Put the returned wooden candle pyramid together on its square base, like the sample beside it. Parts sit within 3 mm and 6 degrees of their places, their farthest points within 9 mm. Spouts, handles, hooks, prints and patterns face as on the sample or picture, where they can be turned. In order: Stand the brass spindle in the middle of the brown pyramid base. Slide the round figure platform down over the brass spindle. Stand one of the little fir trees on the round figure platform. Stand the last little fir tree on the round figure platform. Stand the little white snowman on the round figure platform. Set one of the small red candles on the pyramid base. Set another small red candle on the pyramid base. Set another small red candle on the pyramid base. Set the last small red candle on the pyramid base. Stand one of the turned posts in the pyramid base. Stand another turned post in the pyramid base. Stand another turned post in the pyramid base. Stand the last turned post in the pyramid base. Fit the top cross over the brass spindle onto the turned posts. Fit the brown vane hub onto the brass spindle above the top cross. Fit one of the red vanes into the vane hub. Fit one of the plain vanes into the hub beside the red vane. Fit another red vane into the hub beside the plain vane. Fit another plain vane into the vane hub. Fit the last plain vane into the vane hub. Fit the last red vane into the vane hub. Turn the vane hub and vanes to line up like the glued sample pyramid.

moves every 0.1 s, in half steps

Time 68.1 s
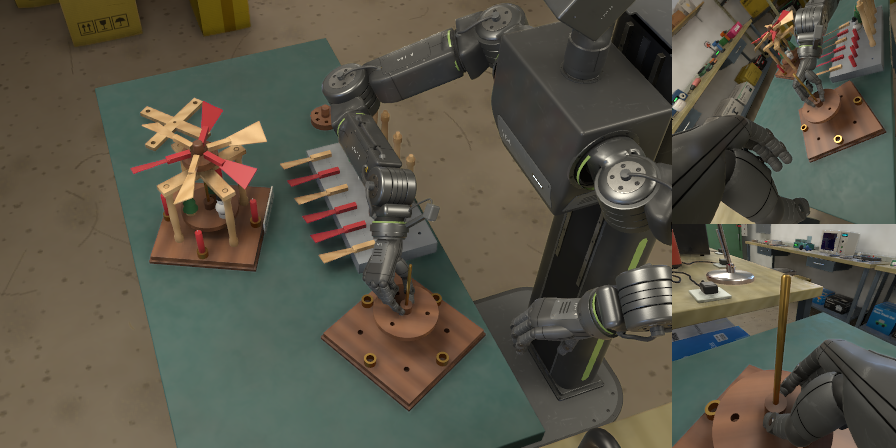C549 R528784448543582462437498423008t512524604i513551606m506538553r491536547l482535543e506759557 L573743404500600500591501458036t512485604i518437605m503436605r490436602l477434592e664708409

Rt502512497
hold
hold
hold
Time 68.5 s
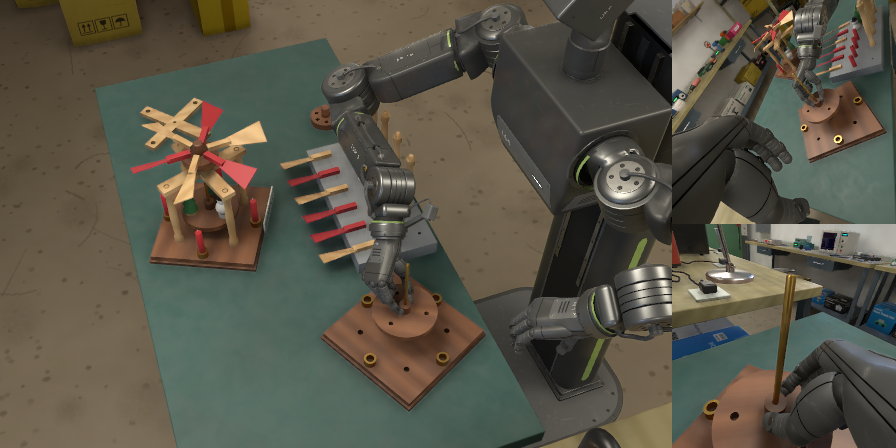C549 R527784449543582463437498423008t513524604i513551606m506538553r491536547l482535543e506759557 L573743404500600500591500458036t512485604i518437605m503436605r490436602l477434592e664708409

Re497494497
Re494486498
R499498502e492480498
R501498502e492478498
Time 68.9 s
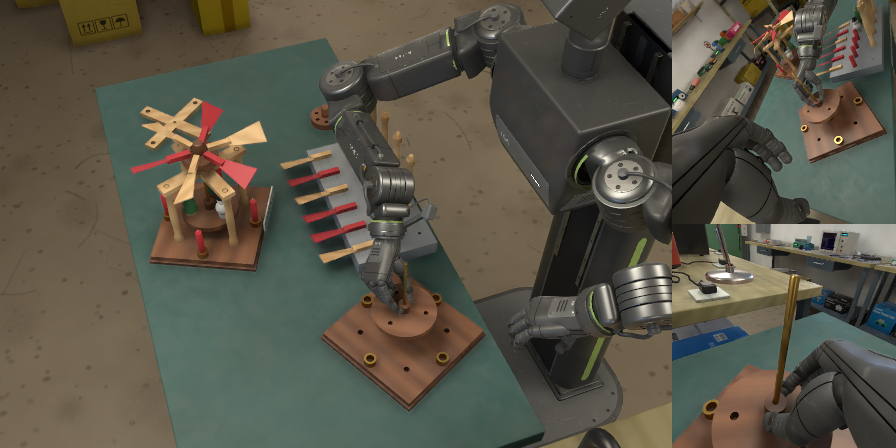C549 R527784449543582462437498423008t513524604i513551606m506538553r491536547l482535543e505758557 L573743404500600500591500458036t512485604i518437605m503436605r490436602l477434592e664708409

hold
hold
hold
hold
Re494484498
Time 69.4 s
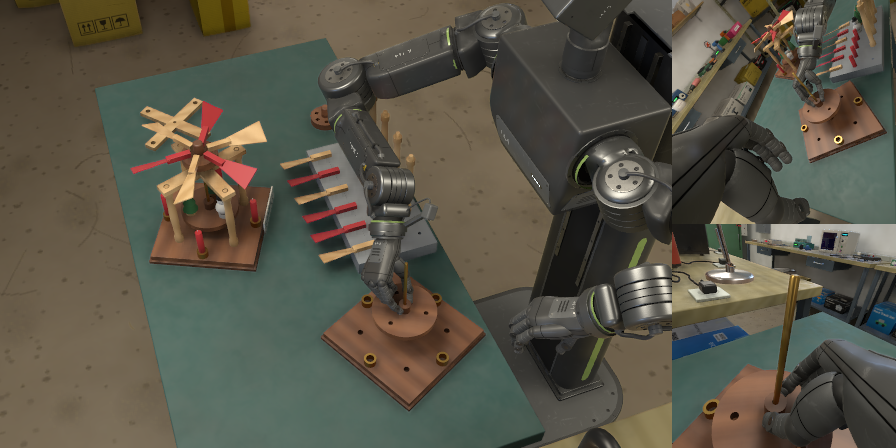C549 R527784449543582462437498423008t513524604i513551606m506538553r491536547l482535543e504756557 L573743404500600500591500458036t512485604i518437605m503436605r490436602l477434592e664708409

Re485452496 L501498502
Re475414491
R501498502e475394485
Re480388480
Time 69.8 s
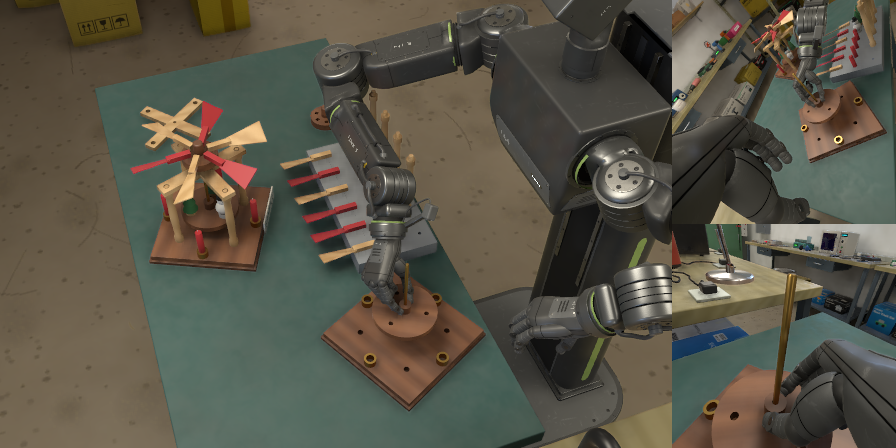C549 R527784449543582462437497423008t513524604i513551606m506538553r491536547l482535543e501744556 L573743404500600500591500458036t512485604i518437605m503436605r490436602l477434592e664708409

Re490396477
Re496400474 Le500498500
Re500424477
hold
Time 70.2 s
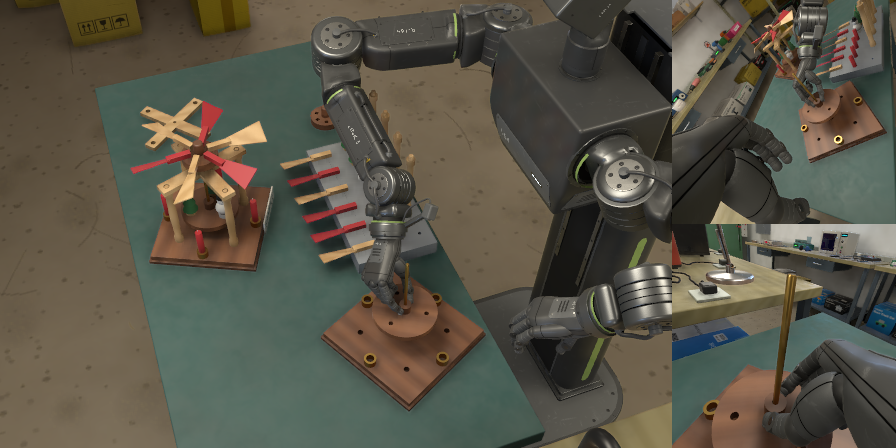C549 R527784449543582462437498423008t513524604i513551606m506538553r491536547l482535543e500728552 L573743404500600500591500458036t512485604i518437605m503436605r490436602l477434592e664707409

hold
hold
hold
hold
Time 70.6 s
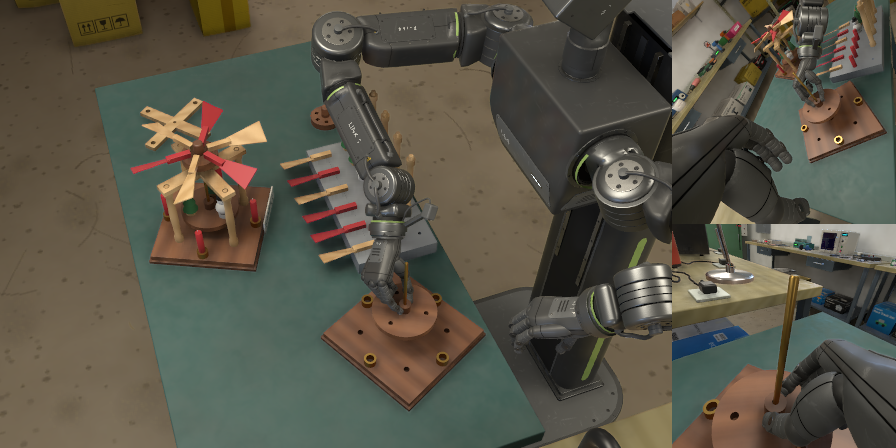C549 R527784449543582462437498423008t513524604i513551606m506538553r491536547l482535543e500726551 L573743404500600500591500458036t512485604i518437605m503436605r490436602l477434592e664707409

R501510502
R503522503500498500500
R503528503
R503526503
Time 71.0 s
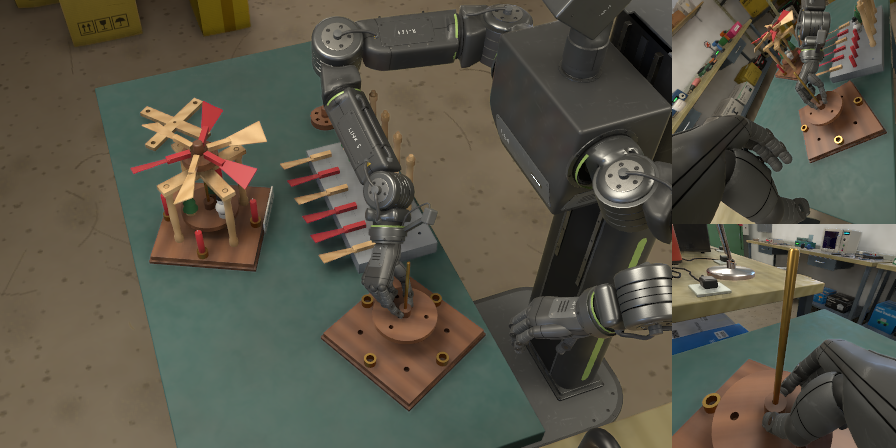C549 R527788449543582463437498422008t513524604i513551606m506538553r491536547l482535543e500728551 L573743404500600500591500458036t512485604i518437605m503436605r490436602l477434592e664707409

R501520502
R501516502
R501510502
hold
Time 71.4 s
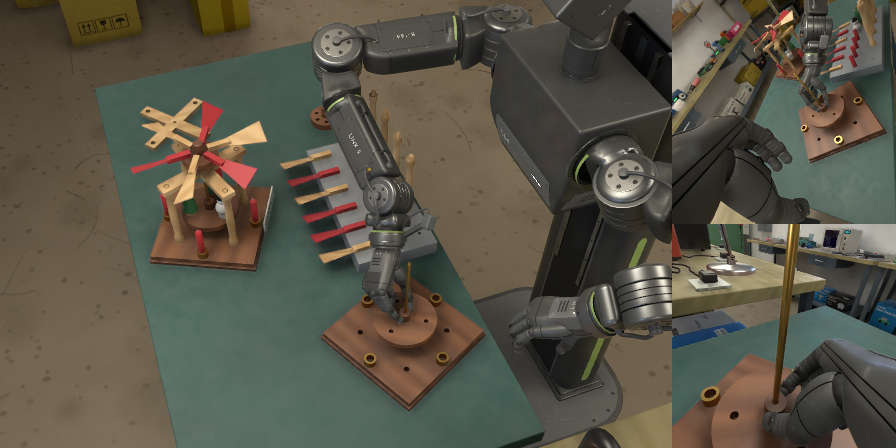C549 R528791449543582463437498422008t513524604i513551606m506538553r491536547l482535543e500731551 L573743404500600500591500458036t512485604i518437605m503436605r490436602l477434592e664707409

hold
Rt501509498i502491498
R501498502t500503499i500497499
Rt500499500i500501500
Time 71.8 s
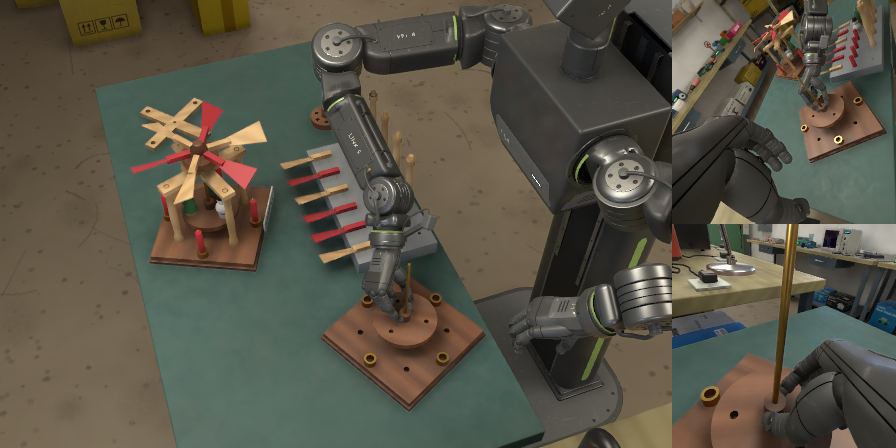C549 R528791449543582463437498422009t514523604i513551606m506538553r491536547l482535543e500731551 L573743404500600500591500458036t512485604i518437605m503436605r490436602l477434592e664707409

R499494502
R493482511t500498500i500502500
R484464521500498500500t500498500i500502500
R479452542503492505500t500494500i500507500m500500501r500499501l500500501
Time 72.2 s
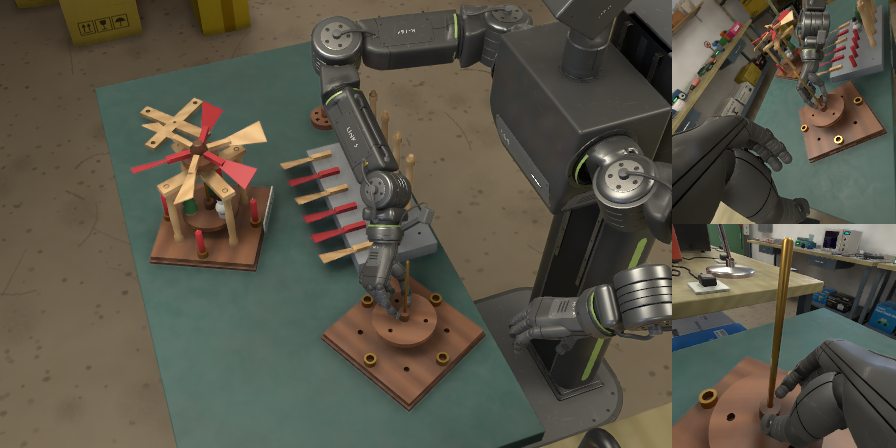C549 R526787451543582463438498422012t513521604i513554606m506538553r491536547l482535543e500729553 L573743404500600500591500458036t512485604i518437605m503436605r490436602l477434592e664707409

R478448560506482510500i500508499m500500502r501498503l501498502e506396541
R483448578509472515500t499497500m500498506r500499505l500499504e516372541
R487450590510466517500m500499507e534344534
R489454596511462520500m500499506r500500502l500500502e556322515
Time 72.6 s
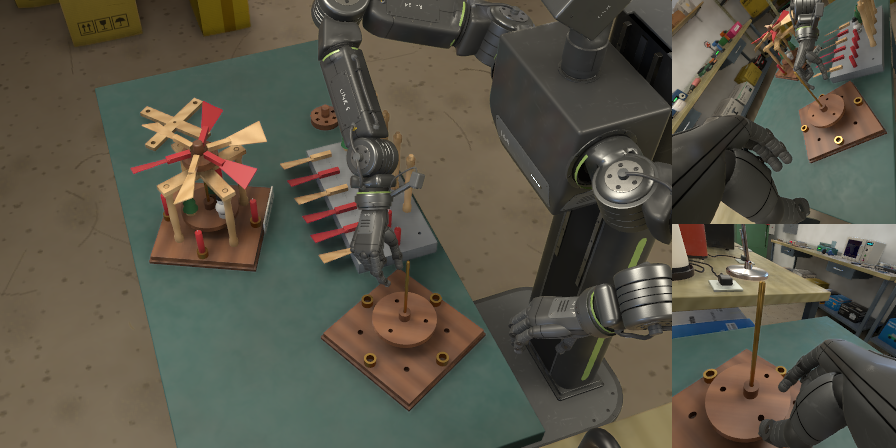C549 R523779464541587474452497413019t513517604i513561605m506536559r491534551l481534546e502710560 L573743404500600500591500458036t512485604i518437605m503436605r490436602l477434592e664708409

R488460598511462520500m500500504r500501503l501499504e582314487
R487468588509468519500e582344478
R489478574506476516500r500500502l501499502e565396488
R490486561505480514500m500500501r500500501l500500501e538448514
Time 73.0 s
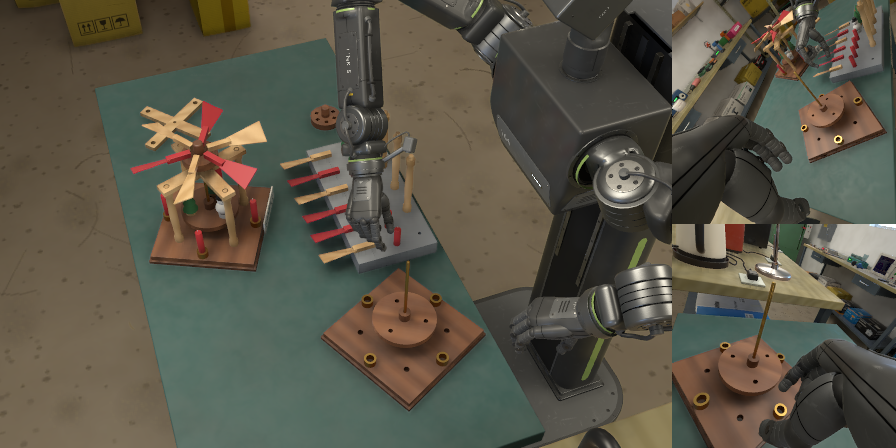C549 R521774477536592484467496406019t513517604i513561605m506536562r491535554l482532550e513684561 L573743404500600500591500458036t512485604i518437605m503436605r490436602l477434592e664707409

R492492560503480513500e516482540
R492494562501478513500r500499501e502504563
R493494566500478515500e497516580
R494494571500476516500e499526589
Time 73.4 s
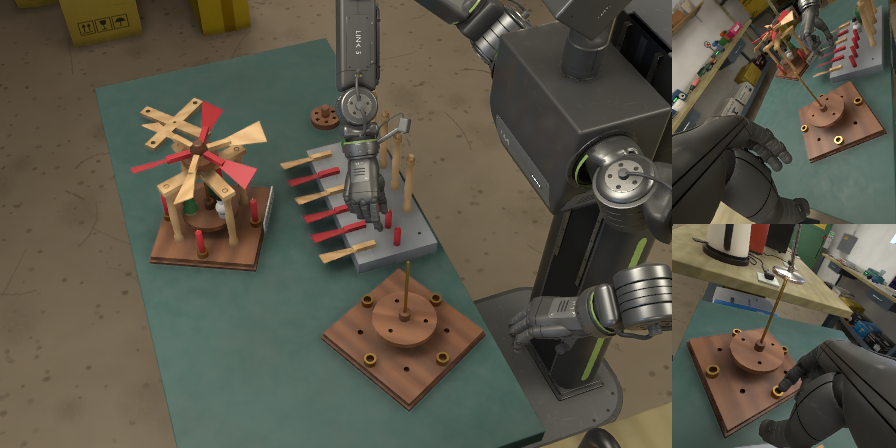C549 R519773489529595489481494402019t513517604i513561605m506536562r492534555l482532550e515683570 L573743404500600500591500458036t512485604i518437605m503436605r490436602l477434592e664708409

R491496582499472518500e505536607
R489498596498468522500e513548623
R486500608500464525500e522560634
R487500612500462525500e534574639
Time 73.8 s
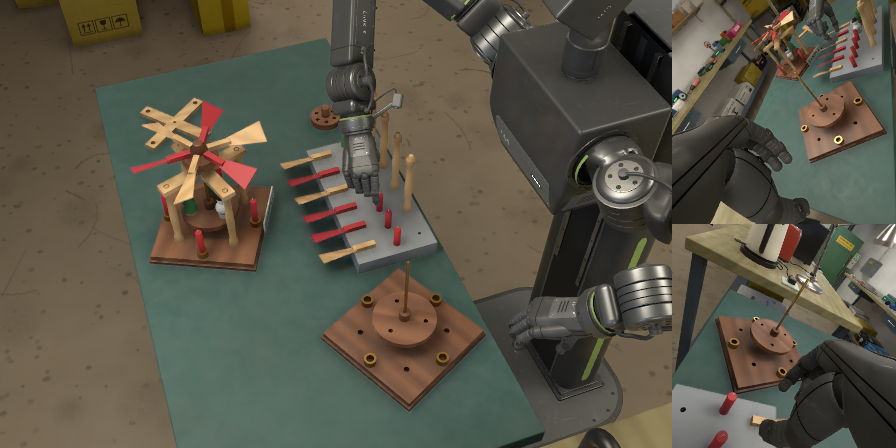C549 R517772506518598492501492400019t513517604i513561605m506536562r492534555l482532550e517691591 L573743404500600500591500458036t512485604i518437605m503436605r490436602l477434592e664708409

R487500612500462525500e544592640
R489500613498462524500e556606633
R489500613497462526500e567618621
R488500615499460527500e574618602
